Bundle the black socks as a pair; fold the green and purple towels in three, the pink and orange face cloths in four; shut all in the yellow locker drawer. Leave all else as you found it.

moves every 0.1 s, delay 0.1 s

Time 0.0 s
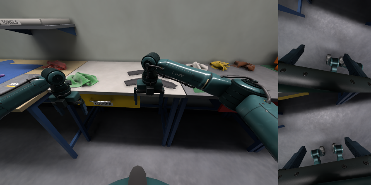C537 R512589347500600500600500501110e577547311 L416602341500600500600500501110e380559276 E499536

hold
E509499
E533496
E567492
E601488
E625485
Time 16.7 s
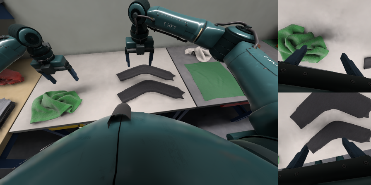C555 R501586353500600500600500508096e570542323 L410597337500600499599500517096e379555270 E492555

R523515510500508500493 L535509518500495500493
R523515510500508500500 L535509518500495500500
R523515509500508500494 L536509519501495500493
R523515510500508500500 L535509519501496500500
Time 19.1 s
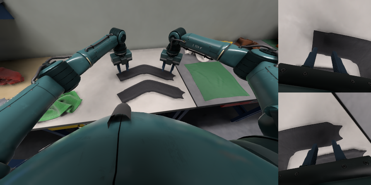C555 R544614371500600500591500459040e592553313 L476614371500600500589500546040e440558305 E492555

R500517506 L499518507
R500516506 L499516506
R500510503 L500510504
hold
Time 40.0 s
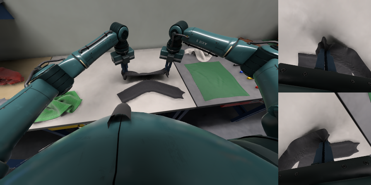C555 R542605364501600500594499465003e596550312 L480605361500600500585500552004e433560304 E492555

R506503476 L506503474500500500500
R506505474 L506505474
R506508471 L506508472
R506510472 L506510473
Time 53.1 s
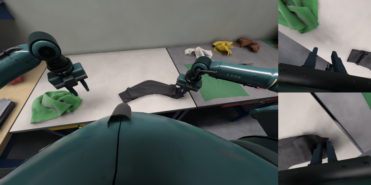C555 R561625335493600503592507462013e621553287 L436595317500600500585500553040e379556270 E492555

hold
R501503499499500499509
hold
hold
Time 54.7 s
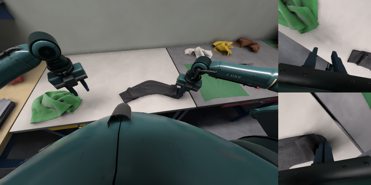C555 R561625335494600503592507462003e621553287 L436595317500600500585500553040e379556270 E492555

hold
R501503499
hold
hold
R501504499
hold
R501503499
hold
hold
hold
R501504499
hold
hold
R501503499
hold
hold
hold
R501504499
hold
hold
R501503499
hold
hold
R501504499
hold
R501503499
hold
hold
hold
R501504499
hold
hold
R501503499
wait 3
R501504499
hold
hold
R501503499
hold
hold
R496493501499498499500
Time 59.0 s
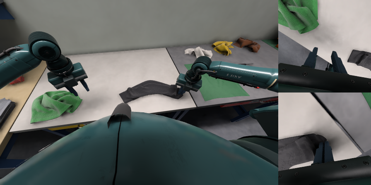C555 R561625335494600503592507462003e621553287 L436595317500600500585500553040e379556270 E492555

R492486501499497499500
R489482502499496499500
R489482503499496498500
R488481504499496498500
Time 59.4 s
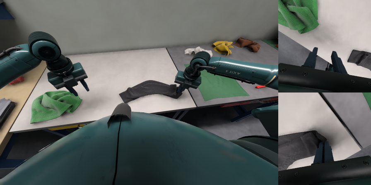C555 R558620336495600502594505466003e620552289 L436595317500600500585500553040e379556270 E492555

R487482504499496498500
R487483503499496498500
R486484504499495498500
R485484505499495498500
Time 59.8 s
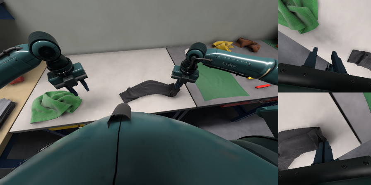C555 R553612337498600500596502471003e616552294 L436595317500600500585500553040e379556270 E492555

R484484505499495498500
R484485505500495498500
R483486505500495498500
R483487505499495497500
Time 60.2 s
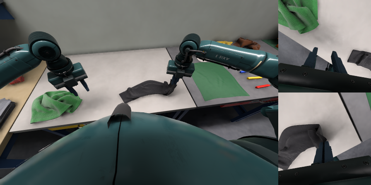C555 R546606339501600500598499479003e611551300 L436595317500600500585500553040e379556270 E492555

R483487505499495497500
R482488505499494497500
R482489504500494497500
R481489504500494497500
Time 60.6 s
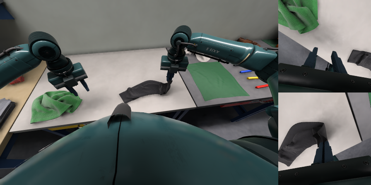C555 R539601341505600498599495487003e604550307 L436595317500600500585500553040e379556270 E492555

R482490504500494497500
R482491504500493496500
R481491503500493496500
R479491503500493496500e477488514
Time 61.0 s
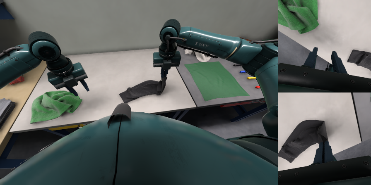C555 R531596343511599499599489496003e595548313 L436595317500600500585500553040e379556270 E492555

R479492503500493496500e478482513
R479492502500493496500e477483512
R480493502500493497500e478487510
R487496501500496498500e486491506
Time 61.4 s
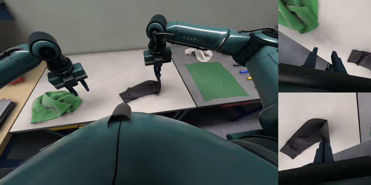C555 R522593344516599501598484506003e586542318 L436595317500600500585500553040e379556270 E492555

Re495496502 L500500500
hold
hold
hold
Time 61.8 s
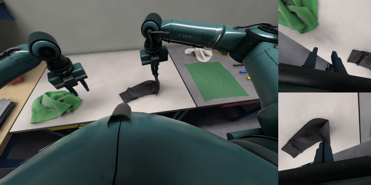C555 R520592344518598501598482508003e582540320 L436595317500600500585500553040e379556270 E492555

hold
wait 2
R493502499500497499500
R485505498500494497500
R481507497500493496500e480496506
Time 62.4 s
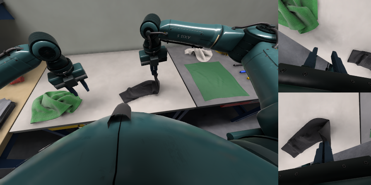C555 R518593344518598502598482511003e581540320 L436595317500600500585500553040e379556270 E492555

R481508497501493497500e479492506
R483508498501493497500e480494505
R484509497501494497500e481501504
R484509498501494497500e482503503
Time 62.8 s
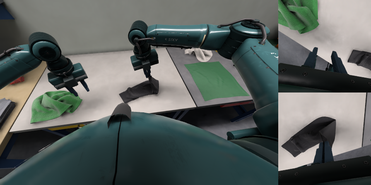C555 R511596343523597505595476520003e573539322 L436595317500600500585500553040e379556270 E492555

R485511497500494497500e481502503
R486511497500494497500e484502502
R486511497501494498500e483504502
R486512496501494498500e484506501
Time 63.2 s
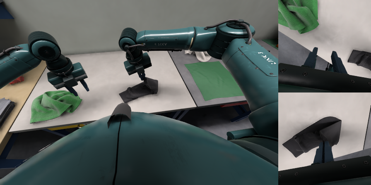C556 R505600342527596507592472528003e565539324 L436595317500600500585500553040e379556270 E492555

R487514495501495498500
R488515495501495498500
R489516495501495498500
R490516496501495498500
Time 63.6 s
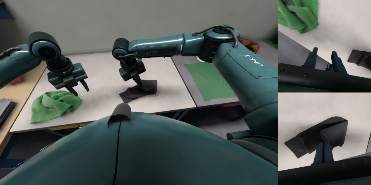C555 R500607340529595511589469534003e558542324 L436595317500600500585500553040e379556270 E492555

R492517496501495498500
R494517497501496498500
R496518497500496499500
R497519498500497500500
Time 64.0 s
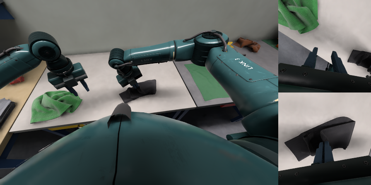C555 R497614338531594514585466539003e553545324 L436595317500600500585500553040e379556270 E492555

R498518499500497500500
R499512500
hold
hold
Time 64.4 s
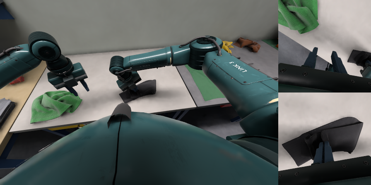C555 R496620338531594515584466542003e552549323 L436595317500600500585500553040e379556270 E492555

hold
R499500500500500500508
R499500499500500500518
R498499499
R497499498501500500514
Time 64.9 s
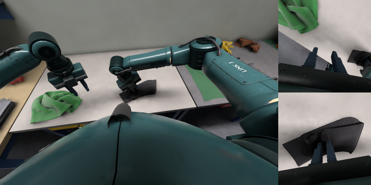C555 R496620338531594515584466542016e552549323 L436595317500600500585500553040e379556270 E492555

R495499498
R494499497
R490498496
R485497494
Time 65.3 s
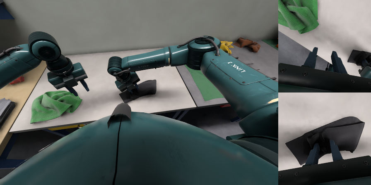C555 R494619337531594516584466542030e550549323 L436595317500600500585500553040e379556270 E492555

R483496493
R484493493499501501505
R491484496498502505500
R498475500496504509509
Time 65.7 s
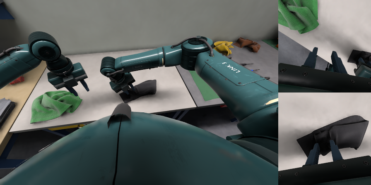C555 R488617334530594515584466542032e544549322 L436595317500600500585500553040e379556270 E492555

R504469503495505512500
R507468504495506511504
R515470507496506509500
R523475510497506507505
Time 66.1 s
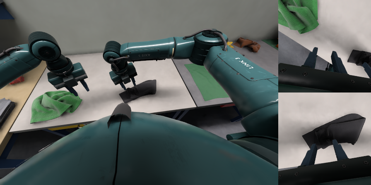C555 R488606335517598508591481537045e554544324 L436595317500600500585500553040e379556270 E492555

R534478513498505506500
R541481515499505505505
R547483516498506505500
R550484516498506505505
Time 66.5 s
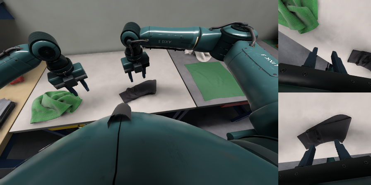C555 R501596340508600504595491531055e570540323 L436595317500600500585500553040e379556270 E492555

R550487514498505505500
R549490512498505505500
R547493511
R547494511
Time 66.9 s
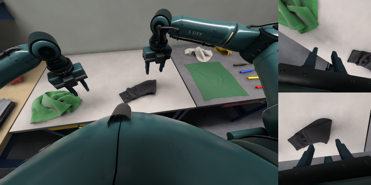C555 R521590346500600500597500523060e591539316 L436595317500600500585500553040e379556270 E492555

R547495510
R546495510
R547497510
R544498510
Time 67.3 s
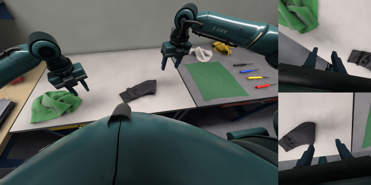C555 R541588350499600500598501522060e604538308 L436595317500600500585500553040e379556270 E492555

R528499506
R511500502
hold
hold
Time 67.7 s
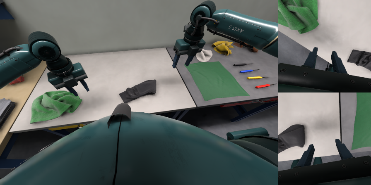C555 R553587353499600500597501522060e610538303 L436595317500600500585500553040e379556270 E492555

R500500500 L523504505501500500500
L544508510501500499500
L553511512501500498500
L549512512502500498497
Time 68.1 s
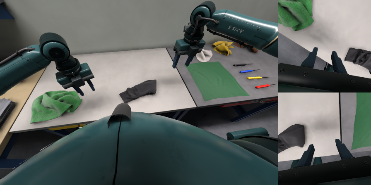C555 R553588353500600500598500522060e610538303 L444597319501600500585499553040e384558276 E492555

L544515510502500498500
L540517509501500498500
L536518508501500498500
L532520507501500498500
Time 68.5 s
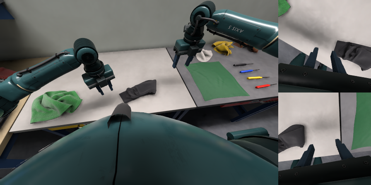C555 R553588353500600500598500522060e610538303 L463603323503600502584496553037e397564287 E492555

L527521507502500498500
L522522507
L518525508e514508504
L514528508
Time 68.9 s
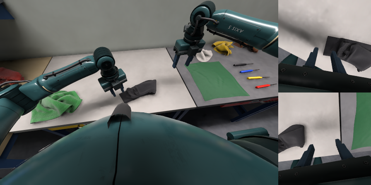C555 R553588353500600500598500522060e610538303 L475611326505600504584494554037e406569291 E492555

L507526506
L502522502
L500513500
hold
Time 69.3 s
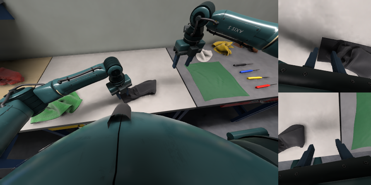C555 R553588353500600500598500522060e610538303 L478622329505600504584494553037e410572291 E492555

hold
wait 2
L500501500
L500502501
L500503500
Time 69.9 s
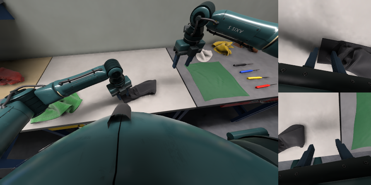C555 R553588353500600500598500522060e610538303 L478624329505600504584493553037e410573290 E492555

L500503500
L500504500
L500504500
L500503500
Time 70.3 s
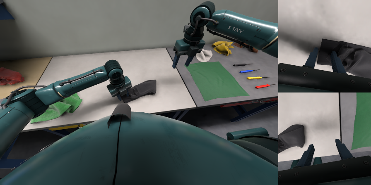C555 R553588353500600500598500522060e610538303 L478625329505600504584493553037e410574290 E492555

L500503500
hold
L500503500
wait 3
L500503500500500500481
hold
hold
